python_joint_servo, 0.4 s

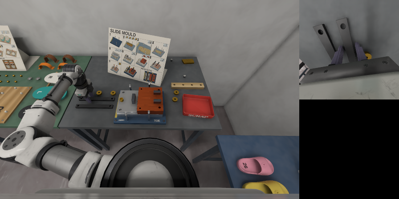R joints -80 81 93 81 -82 -85 90, 693 376 -7, 0 1 -100, 100 -1 0, 37. Torso joints 646. Base. Head 0 54. Camera 243 0 608, 58 0 -81, 0 -100 0
arm.servo_j([-1.403, 1.422, 1.631, 1.410, -1.424, -1.492, 1.564])
arm.gripper.move(0.037)
torso.move(0.646)
base.move(0.000, 0.000, 0.000)
head.move(0.001, 0.949)

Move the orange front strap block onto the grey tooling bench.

arm.servo_j([-1.408, 1.447, 1.602, 1.435, -1.443, -1.526, 1.550])
arm.gripper.move(0.033)
head.move(-0.001, 0.948)
